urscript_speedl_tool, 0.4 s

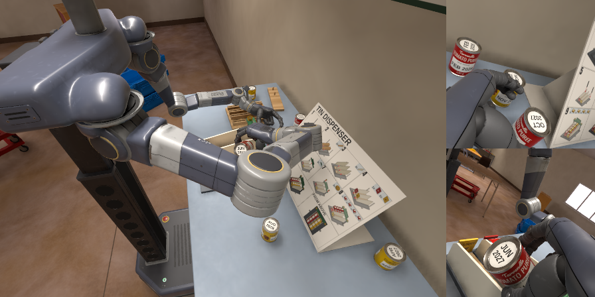R 47 537 560, -43 87 22, -64 -47 61, 47, tips 15 12 124, 24 74 125, 6 74 125, -11 43 56, -22 42 51. L 186 634 789, 16 37 -91, -99 0 -17, 81, tips 15 1 124, 24 -95 125, 6 -95 125, -10 -40 66, -21 -39 60. Base. Camera 720, -4 69 72, 100 5 0

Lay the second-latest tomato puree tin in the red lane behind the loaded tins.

speedl(in_tool([-0.040, 0.098, 0.047, 0.20, -0.22, -0.64]), a=5) # right
rq_move(170) # right
set_thumb([0.000, 0.000, 0.000]) # right
set_index([0.000, 0.000, 0.000]) # right
set_middle([0.000, 0.000, 0.000]) # right
set_ring([0.000, 0.000, 0.000]) # right
set_little([0.000, 0.000, 0.000]) # right
speedl(in_tool([0.000, 0.000, 0.000, 0.00, 0.00, 0.00]), a=5) # left
rq_move(40) # left
set_thumb([0.000, 0.000, 0.000]) # left
set_index([0.000, 0.000, 0.000]) # left
set_middle([0.000, 0.000, 0.000]) # left
set_ring([0.000, 0.000, 0.000]) # left
set_little([0.000, 0.000, 0.000]) # left
set_base([0.000, 0.000, 0.000])
